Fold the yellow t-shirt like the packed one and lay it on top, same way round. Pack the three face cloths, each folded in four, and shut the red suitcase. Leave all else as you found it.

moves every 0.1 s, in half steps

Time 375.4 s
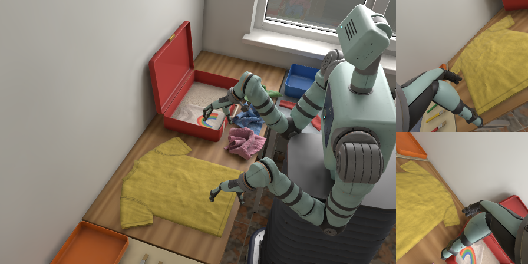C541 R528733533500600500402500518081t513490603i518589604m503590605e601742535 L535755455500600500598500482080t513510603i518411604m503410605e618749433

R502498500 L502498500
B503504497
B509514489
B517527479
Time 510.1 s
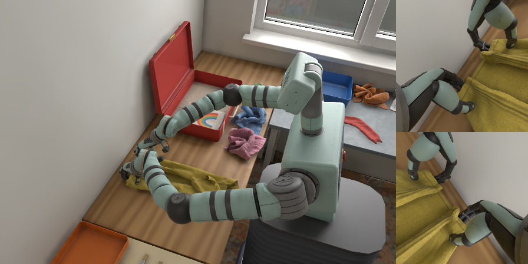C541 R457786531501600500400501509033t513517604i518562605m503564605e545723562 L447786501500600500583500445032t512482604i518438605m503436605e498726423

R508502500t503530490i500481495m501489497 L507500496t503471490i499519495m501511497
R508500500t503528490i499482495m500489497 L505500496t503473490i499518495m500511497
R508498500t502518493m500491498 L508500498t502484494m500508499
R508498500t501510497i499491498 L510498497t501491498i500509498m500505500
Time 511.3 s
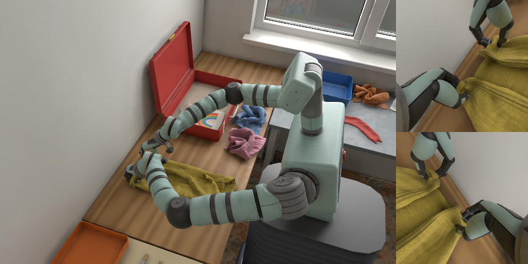C541 R461787531500600500400500509002t514536601i518551604m503551604e547724565 L450787499500600500583501445001t514463601i517448605m504450604e498726419

R508502500t502520490i499482493 L507504496t502481490i500519492m500508497
R506500500i499482492m501491496 Lt503481490i500520492m500508497
R504500501t503520489 L503502497t503480490m500508497
Rt502521489i500481491m501491496 Lt501479489m500509496
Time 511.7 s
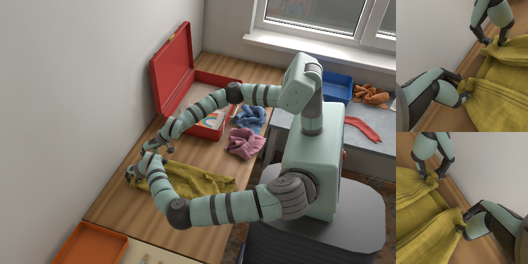C541 R462787531500600500400500509001t513536601i514551604m504550604e547724566 L450787499500600501583501445000t516464601i525452604m503449605e498726418

Ri503481492 Lt501478488m501511495
Lm501511495
Rm500491497
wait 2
Rt503522489i503480492
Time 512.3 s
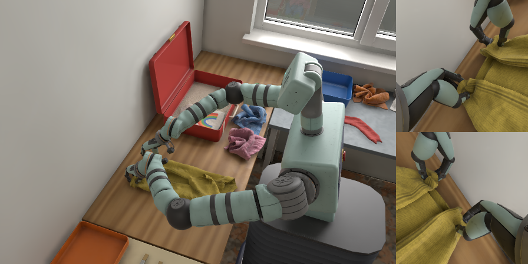C541 R462787531500600500400500509001t513536601i514550604m503549604e547723566 L450787499500600500583500445000t515464602i525452604m504450605e498726418

hold
Rm500491496
Rt502523488i499479491m500490496
R502502499
Ri498479490m501490495
Rt502524487m501490495 Lt502477488
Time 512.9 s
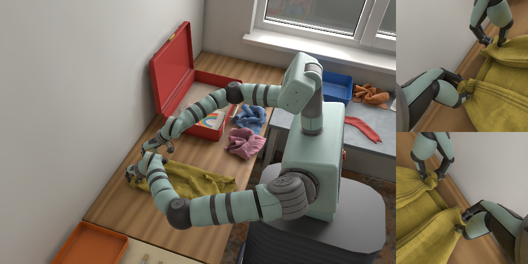C541 R462787531500600500400500509001t515536602i517550605m503549605e547723566 L450787499500600500583500445000t515464602i525452604m504450605e498726419

hold
hold
R504492501 L503492497m500511495
R506480500 L505480496
R508462498 L510464497
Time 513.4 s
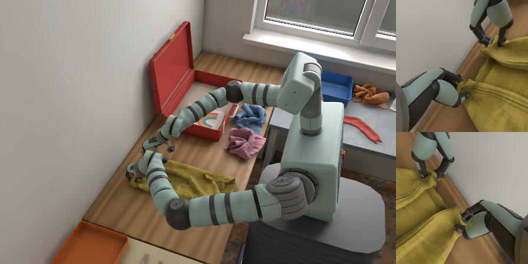C541 R462784531500600500400500509001t515536602i517550605m503548605e547723567 L451784499500600500583500445000t513462601i525454604m504450605e498726418

R513450496i499478490m501490495 L513452496t503478488m500511495
R519450494 L517450493
R520454496 L519452492498500499500i492515493
R519456494498500499500 L520456492497500497500
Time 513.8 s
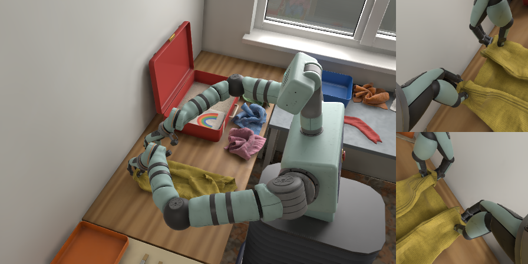C541 R465774530500600500400500509001t515536602i517550606m503548605e548717571 L454774497500600500583500445000t511461601i520452605m503451605e496721414

R523458493497500497500m501490495 L522458491i494517492
R527460492499500496500 L526460490499500496500i500521490
R531460493499500496500 L530460489499500496500i501521490m501512495
R535462491499500496500 L534462488499500496500
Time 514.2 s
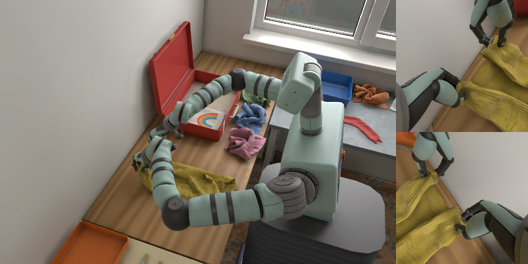C541 R471765528502600498400502509001t515536602i517550606m503548605e550713575 L460766496503600499583497445000t510461601i517451605m502451605e496716410

R537466491501500496500 L538466488496500495500
R533472492501500496500e504476507 L532472488t506478488
R525480492499500496500 L522480491
R513488496 L513490494499500498500
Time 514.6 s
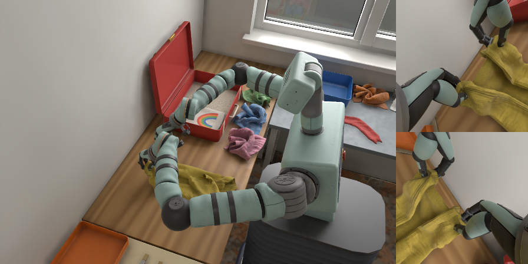C541 R477760526504600498401504509001t515536602i517550606m503548605e552708577 L466760494504600498583495445000t510461601i518451605m502451606e496712408

hold
L502498499
Li498521490
R502498501
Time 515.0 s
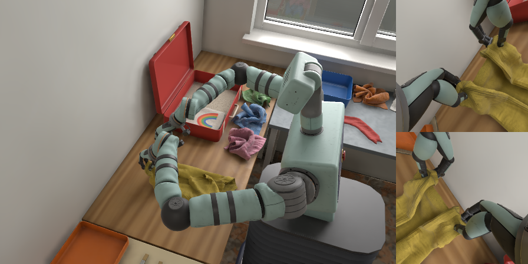C541 R477760526505600498401505509001t515536602i517550606m503548605e552707577 L466760494505600498583495445000t511461601i519452605m502451606e496711407

Li498521490
Lt505477487m502511494 B494500500
B480500501
B466500501
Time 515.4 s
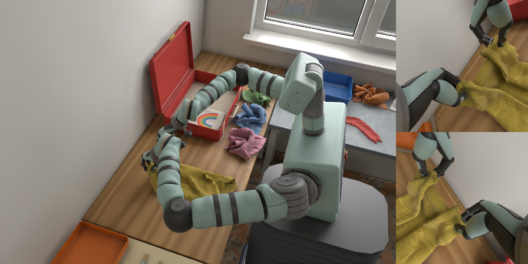C541 R481762524506600498401506509001t515536602i517550606m503548605e555707576 L470762492506600497583494445000t511461602i519451605m502452606e499711406

B458500501
Lm502512494 B460500501
B472500501
B489500501
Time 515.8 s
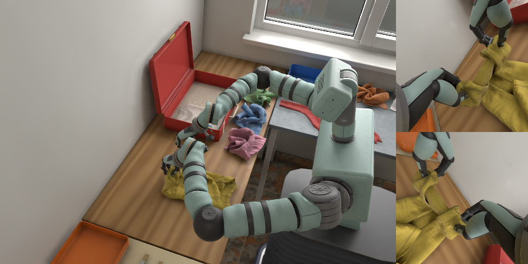C541 R498759518504600499400504509001t515536602i517550606m503548605e570707570 L487759485504600498584496445000t511461602i519451605m504451606e515711400

hold
hold
hold
hold
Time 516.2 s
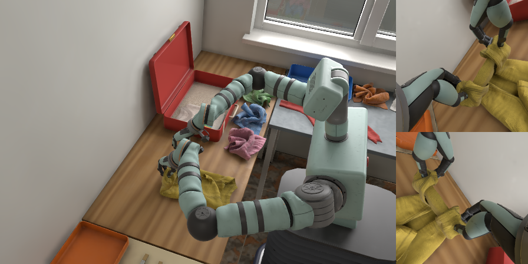C541 R495761519505600498401505509001t515536602i517550606m503548605e570708570 L484761486505600498584494445000t511461602i519451605m504451606e515711400

hold
hold
hold
hold
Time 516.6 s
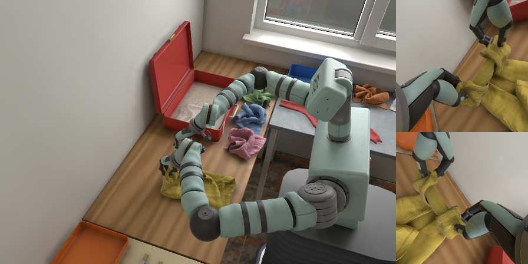C541 R496761518505600498400505509001t515536602i517550606m503548605e570707570 L485761486505600498584495445000t511461602i519451605m504451606e515711400

hold
L504494499
R506496498 L506494498
R513496496499500498500 L513498496499500498500
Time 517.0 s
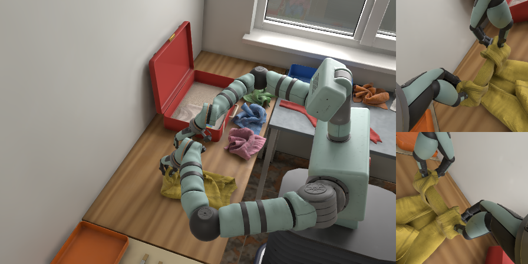C541 R497760518505600498401505509001t515536602i517550606m503548605e570707570 L486760486505600498584495445000t511461602i519451605m504451606e515711400

R522496496 L521498494
R533494492499500496500 L533496490499500496500
R543494489498502494500 L541496490498500494500
R545496489498502492500 L545496489498500492500
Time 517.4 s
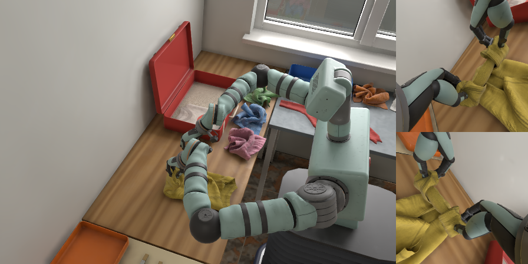C541 R504760516508600497401508509001t515536602i517550606m503548605e572706572 L493760484508600497583491445000t511461602i519451605m504451606e515710398

R543498489498500492500 L544498487498500492500
R543498489498500492500 L542498487498500492500
R542500487498500492500 L540500488496500493500
R540504488498500492500 L540504488496502493500
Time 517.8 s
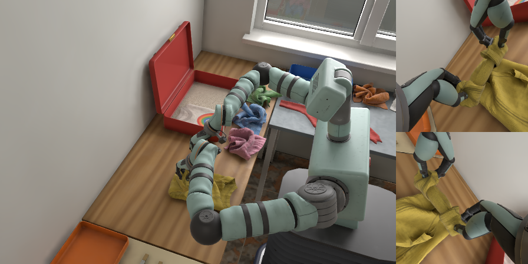C541 R513760513513599495401513509001t515536602i517550606m503548605e574705574 L502760481513599495583486445000t511461602i519451605m504451606e515709396

R540508488498500492500 L542508487498502492500
R540514488498500492500 L540514488498500492500
R540520488498500492500 L540520486498500492500
R538524488498500492500 L540524486498500492500
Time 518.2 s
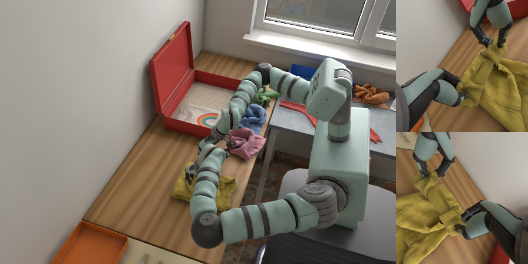C541 R522764511518598493402519509001t515536602i517550606m503548605e575706575 L511764479519598494582481445000t511461602i519451605m504451606e516710394

R538526488498500492500 L536526487498500494500
R536526489498500492500 L534526490496500495500
R534526490498500494500 L534526490496500493500
R533526490499500496500t502525486 L532526488498500494500
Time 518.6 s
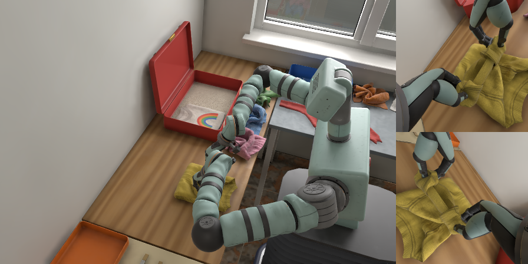C541 R529770508523597492403523508001t515535602i517550605m503548605e576709576 L518770476523597492581476446000t511461602i519451605m504451606e516713393

R532530488499500496500 L532528488499500496500
R530532489499500496500 L530532489499500496500
R527530492499500496500 L529532491
R522526496 L521526494499500498500
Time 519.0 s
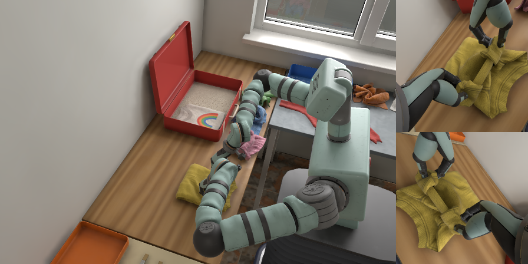C541 R535777506525596491404526508001t515535603i517550605m503548605e576714576 L524777474525596491580474446000t511461602i519451605m504451606e517718392

R516518497499500498500 L515518495499500498500
R508508498
hold
R502498499
hold
Rt501523488i499480491m501491496 Lt505478488m500512494
Rt501519492i499483493m501493497 L502498499t504485493i498516493m500509495
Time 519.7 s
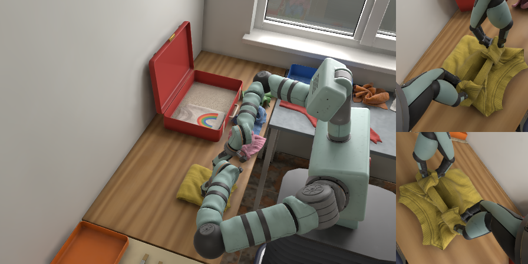C541 R537779506526596491404526508001t515535603i518550605m503548605e577716576 L525779474526596491580474446000t511461602i519451605m504451606e518720392

R502498499t500517493i499484494 L502500499t502500500i498506498m500503498
Rt499511496i499488496m500496498 Lt502509503i499500500m500499500
R504500499t498500499i501496498m500501499 L504498499t502511503i498498500
R506500498t498492501i501502499m500504500 L506498498t502512502i499496500m500496500
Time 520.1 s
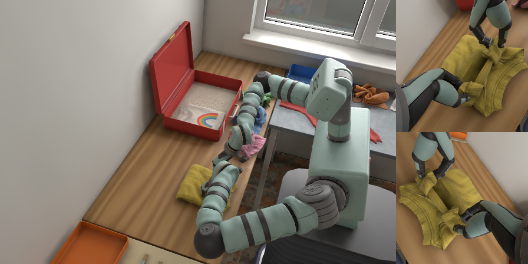C541 R537780506526596491404526508002t515534603i517550606m504548605e577716576 L526780474526596491580474446005t513469604i518451606m503451606e518720392

R508498498i500501499m500503500 L508500498i499497500m500498500
R510498497t498489501i501506500m500506500 L508500498t500506500i500495500m500495500
R511500497t499493500m500504500 L511500497t499501500i500498500m500498500
R521502494501500502500t499496500 L522500491501500502500t499501500i500497500m500497500
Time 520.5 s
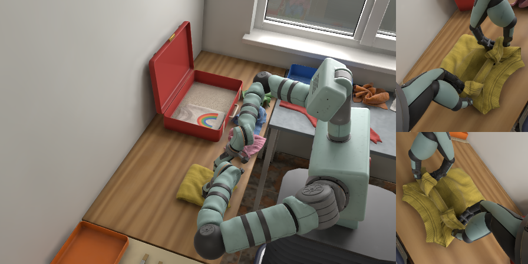C541 R538780505526596491404526508017t513524604i518554605m504554605e577716576 L527780473526596491580474446017t513476605i518446606m503446606e518720392

R532502488501500504500t500499500i500502500m500502500 L532500488501500504500m500498500
R536500487501500504500 L534500488501500504500
R530496489502500506500t500497500i499503500m500503500 L531498491502500506500t500502500i500498500m500498500
R519490492502500508500m500503500 L519490494502500508500t500503500i500497500m500497500
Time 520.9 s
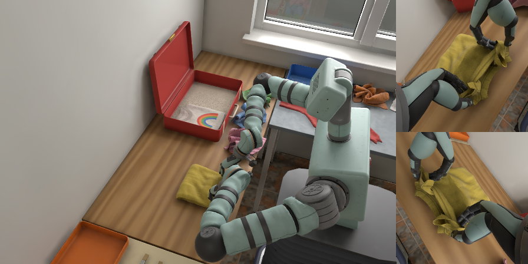C541 R545781503522597492403523508021t513523604i518556605m504556605e577718575 L534781471522597492581477446020t512477605i517444606m503444606e519722391

R509482495503500510500t500496500i500503500m500504500 L510482499503500510500t500502500i500498500m500498500
R503476497505500511500t500497500i500503500m500504500 L504474501503500511500t500505500i500496500m500495500
R503472497505500511500t500497500i500504500 L504472501503500511500t500502500i500499500m500498500
R503474497503500511500t500496500i500505500m500504500 L506474500503500511500t500506500i500495500m500495500
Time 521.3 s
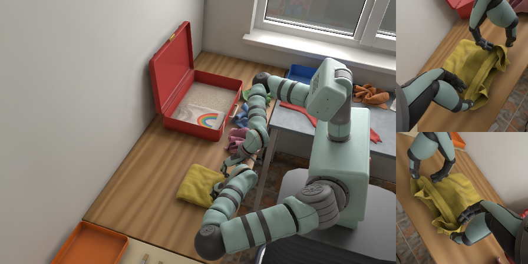C541 R546776502514599495402515509029t512519604i518560605m504561605e576716575 L535776471514599495583485445027t512481605i517441606m503440606e518721392

R503480497503500511500 L504480501503500511500t500501500i500499500m500499500
R504488499505500511500t500495500i500504500m500505500 L502488501503500511500t500506500i500494500m500494500
R502494499506500513500m500503500 L502496501504500513500t501501500i500499500m500499500
R498498499505500515500t500494500i500505500m500505500 L501498502507500515500t501506500i500494500m500494500
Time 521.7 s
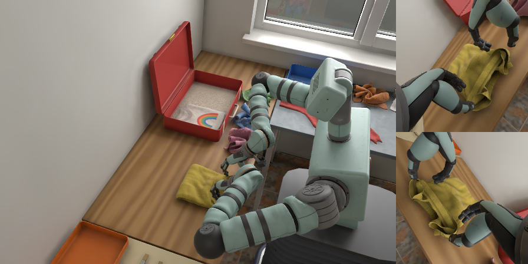C541 R545774502505600498401505509038t512514604i518565605m504565605e575716574 L535774471505600498583495445036t512485605i518437606m503436606e518721393

R498498499505500515500t500497500i500503500m500502500 L499498502507500515500t500501500i500499500m500499500
R496498499507500515500t500494500i500505500m500505500 L497498503505500515500t500506500i500494500m500494500
R494498502505500515500t501497500i500502500m500502500 L495496504505500515500t500502500i500499500m500499500
R494498502503500511500t501495500i500504500m500505500e497502497 L497496503503500511500t500507500i500494500m500494500
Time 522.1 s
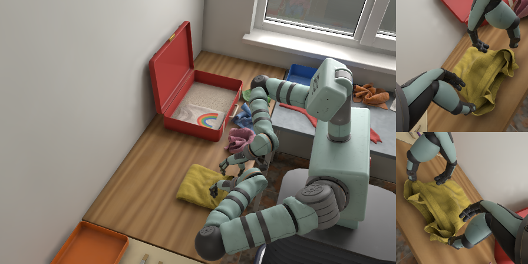C541 R544774502493600502401493509048t512509604i518570605m504569605e574719573 L533774472493600502583507445044t513489605i518432606m503432606e519724393

R498498501502500508500 L499498502502500508500i500495500
R500496500t500498500
hold
hold
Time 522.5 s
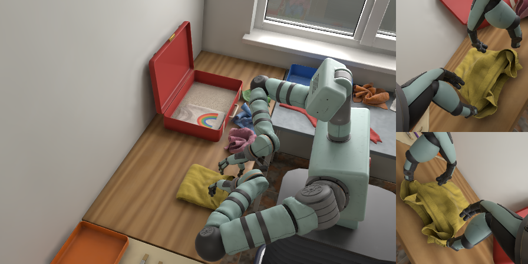C541 R543774502490599503401490509054t513506604i518572605m504573605e574718572 L532774473490599503583510445053t513494605i518428606m503428606e519725394

hold
R505502496501502502500t500499500i500501500 L506500500501500502500t500501500i500499500m500499500
R511508495501504504500t500498500i500502500m500502500 L512506498501498504500t500502500i500498500m500497500
R513514494501504504500 L513514496503496503500
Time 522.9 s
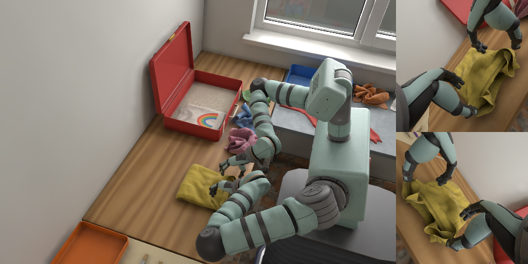C541 R544775502488599504401488511056t513505604i518573605m504574605e574720571 L534775472488599504583512446055t513495605i518427606m503426606e519727394

R513518494501504504500i500502500 L511520497503494503500e507520504
R509520495501504504500 L508522498501496504500e506516507
R504522499 L506522498
R502524499 L504524499
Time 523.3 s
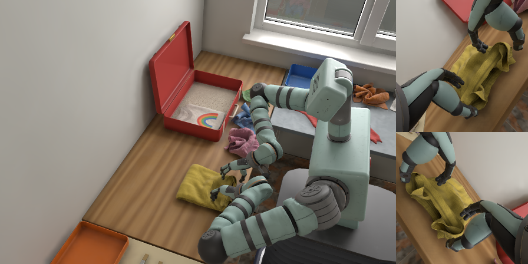C541 R545781501486599505402486513057t513504604i518575605m504575605e574726569 L535781472487599505585514448057t513495605i518426606m503425606e521731395

R502524499 L502524499
R502520499 L502518499t500501500i500499500
R502514499 L502512501t500496500i500501500m501502499
L502506499t500492500i500504500m501503499
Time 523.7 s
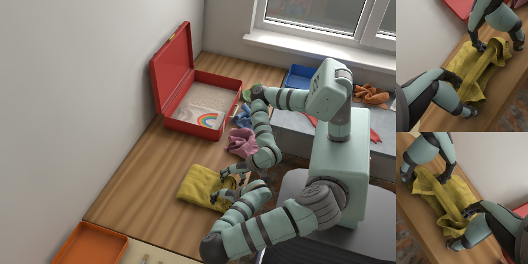C541 R545785501487599505402486513058t513504604i518575605m504575605e575729569 L535785472487599505584514448055t513494605i518426606m503426605e522734394

R502500501 L502500499t501489500i500507500m500504500
Lm500504500
Lt500496499i500505499m500505500
Lt500498499i500504499m500506499
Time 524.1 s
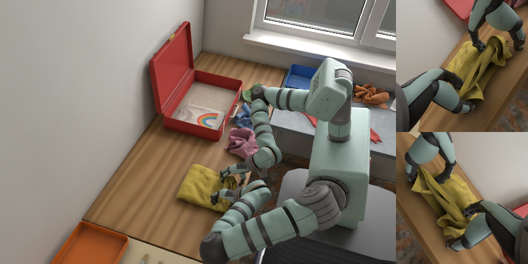C541 R545785501486599505402486513058t513504604i518575605m504575605e575729569 L535785472487599505584514448041t513485605i518433605m504430605e522734394

Lm500505500
L502498499t500501500m500504500
R502500499 L502500499
Lm500502500
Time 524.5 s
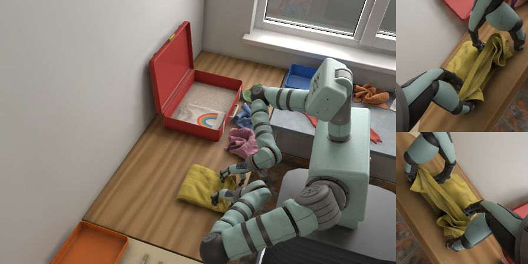C541 R545786501486599505402486513058t513504604i518575605m504575605e575729569 L535786472487599505584514448039t513485604i518434605m504434605e522734394

R502500499
L502500499
R502500499
R500502500m500499501
Ri500500501
Rt500503500i500498500m500499500 L501500502t499501500m500501500
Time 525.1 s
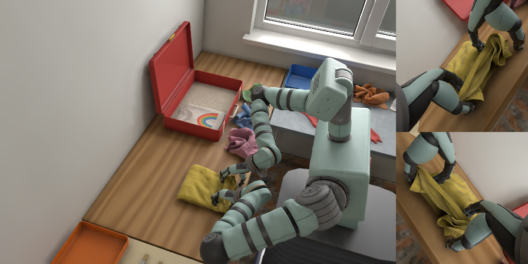C541 R545786501487599505402486513058t513504604i518575605m504575606e575729569 L535786472487599505584514448039t513486604i518434605m504434605e522734394

R498502501t500508500i500495500m500498499 L499500502t499504500i500497500m500498500
R496502501t501516500i500490500m500496499 L497500503t500505500m500496500
R496500501t502527497i500484499m500492499 L496500501t500505500i500496500m500495500
R496500499t502525496i499484498m500491499 L496500501t500502500i500499500m500498500
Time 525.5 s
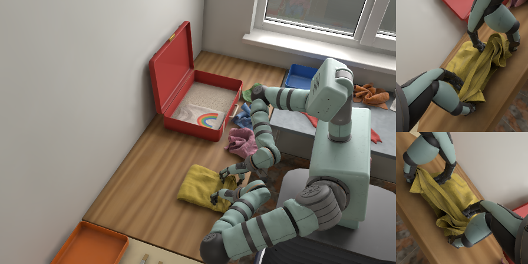C541 R544786501487599505402486513039t513517604i518566605m504571605e575729569 L534786472487599505584514448044t513488604i518432605m504432605e522734394

R496500499t499494501i500502500m500497501 L495500504i500500501
R498500501t499487502i500504501m500498501 Lt500496500i500502500
R498500501t498484502i501506501 L496500501t500487499i500506500m500503500
R496500501t500496500i500501500m500496500 L495500504t501477496i500513498m500506499
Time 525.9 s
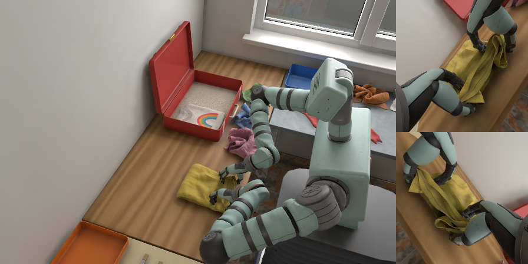C541 R543786501486599505402486513037t513516604i518565605m504566605e575729569 L533786473487599505584514448041t513487604i518434605m504432605e522734395

R494502502t500498500 L495500504t503469491i500520496m500510498
R496502501t500503500i500497500m500496500 L497500503t503473490i499520495m500511498
R496502501t500511499i500495500m500498500 L497500503t501484495i500514497m500509499
R496500501t501523495i500488498m500496499 L496502501t500494499i500509498m500507500
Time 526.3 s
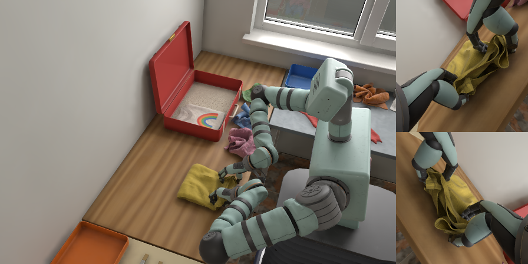C541 R542786502486599505402486513034t513515604i518562605m504562605e575728569 L532786474487599505584514448006t515463599i517446603m504442603e522733395

R496500499t503532489i499481494m500491497 L496502501t499499501i500506499m500504500
R496500499t503528489i499481494m500490497 L496502501t499499501
R496500501t502518492i500485495m500491498 L496502501t499501501i500503500m500502500
R496500501t502514494i500485495m500493499 L496502501i500503500m500502500
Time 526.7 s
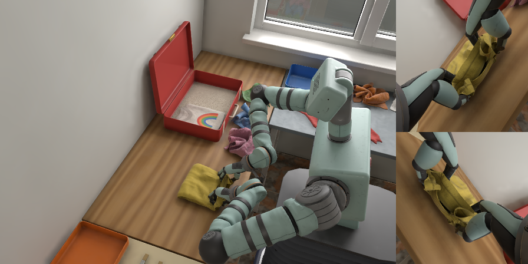C541 R541786502486599505402486513005t514536600i517553603m504555603e575728569 L531786474487599505584514448007t514466601i518448604m503445604e522733395

R496500501m500493499 L497502503
R496502501t502517492i499484494m500492498 L495502504t500491497i500507498m500504499
R496502501t502517493 L494502502t501486495i499510497m500506499
R496500501t502518492i500483494m500492498 L496502501t502480491i499514495m500508498
